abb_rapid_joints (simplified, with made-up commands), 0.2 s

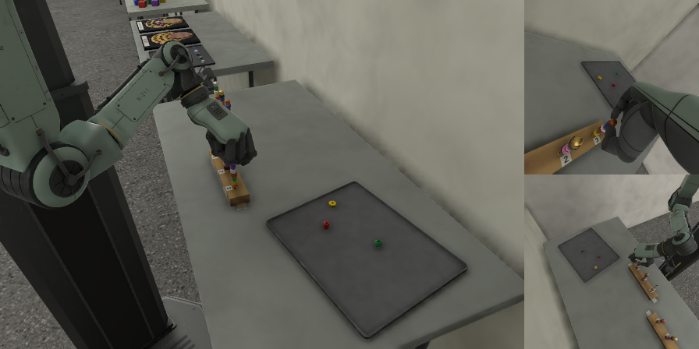R joints -112 -8 114 -39 -107 87, 78 345 104, 0 0 -100, 97 23 0, 7, tips 22 38 129, 24 74 131, 8 53 82, -13 49 73. Torso joints 772. Base. Camera 635 -65 594, -59 53 -61, 69 73 -3
MoveAbsJ [-111.5,-8.0,113.7,-38.7,-107.2,86.5], v10, fine, tool0;
g_MoveTo 6.7;
Set_thumb [22.0,37.7,128.7];
Set_index [23.8,73.5,130.7];
Set_middle [8.2,53.5,82.1];
Set_ring [-13.4,49.3,72.5];
Set_torso [771.7];
Set_base [0.0,0.0,0.0];

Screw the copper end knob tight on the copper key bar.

MoveAbsJ [-110.4,-12.3,117.6,-37.2,-98.1,75.0], v100, fine, tool0;
g_MoveTo 5.0;
Set_thumb [22.0,39.1,128.8];
Set_index [23.8,73.8,130.8];
Set_middle [8.2,52.4,88.1];
Set_ring [-13.4,48.4,78.8];
